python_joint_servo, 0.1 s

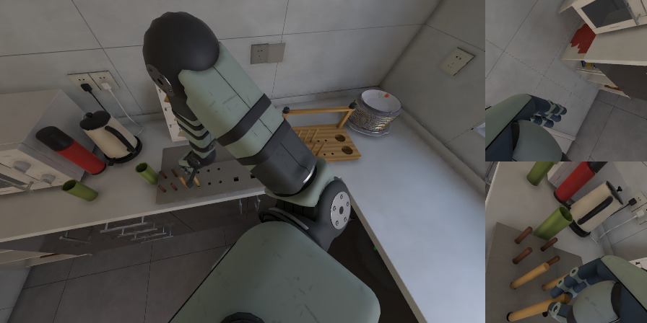R joints 136 -10 -2 127 -11 28 -5, 463 -153 943, 0 0 -100, 98 19 0, 4, tips 13 32 104, 20 47 105, 5 50 105, -8 34 50. L joints 157 -8 -58 121 -31 -10 6, 410 457 1154, 1 0 -100, -82 -58 -1, 81, tips 13 10 103, 18 -89 104, 3 -89 105, -11 -90 102. Torso joints 781. Base. Head -48 56. Camera 101 -52 1502, 37 -41 -83, -74 -67 0
right.servo_j([2.379, -0.168, -0.029, 2.223, -0.190, 0.497, -0.083])
right.gripper.move(0.004)
right.move_thumb(0.013, 0.032, 0.104)
right.move_index(0.020, 0.047, 0.105)
right.move_middle(0.005, 0.050, 0.105)
right.move_ring(-0.008, 0.034, 0.050)
left.servo_j([2.742, -0.141, -1.010, 2.106, -0.539, -0.177, 0.103])
left.gripper.move(0.081)
left.move_thumb(0.013, 0.010, 0.103)
left.move_index(0.018, -0.089, 0.104)
left.move_middle(0.003, -0.089, 0.105)
left.move_ring(-0.011, -0.090, 0.102)
torso.move(0.781)
base.move(0.000, 0.000, 0.000)
head.move(-0.837, 0.986)

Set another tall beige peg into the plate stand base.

right.servo_j([2.411, -0.166, -0.029, 2.231, -0.193, 0.472, -0.084])
right.gripper.move(0.000)
right.move_thumb(0.014, 0.041, 0.101)
right.move_index(0.019, 0.042, 0.103)
right.move_middle(0.005, 0.045, 0.103)
right.move_ring(-0.008, 0.034, 0.049)
left.servo_j([2.742, -0.141, -1.009, 2.105, -0.539, -0.177, 0.104])
head.move(-0.835, 0.986)
